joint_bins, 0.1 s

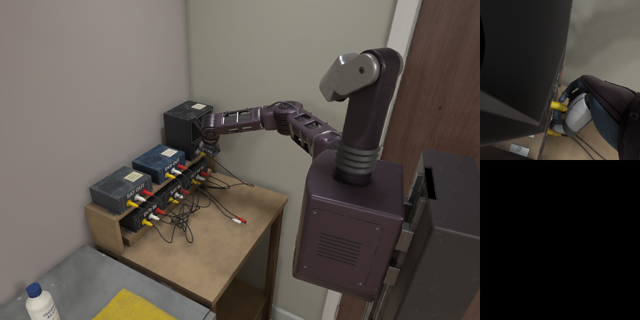R joints 85 58 -101 68 60 -65 140, 593 -469 957, 54 13 -83, -24 -92 -30, 10, tips 13 23 91, 15 54 92, 6 37 54, -8 36 47, -19 35 44. Torso joints 711. Base. Camera 56 538 1619, 30 -80 -51, -93 -37 3

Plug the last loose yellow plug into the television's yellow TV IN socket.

129 130 128 130 128 128 125 36 128 129 128 129 127 128 128 128 129 128 128 128 128 128 129 128 128 128 128
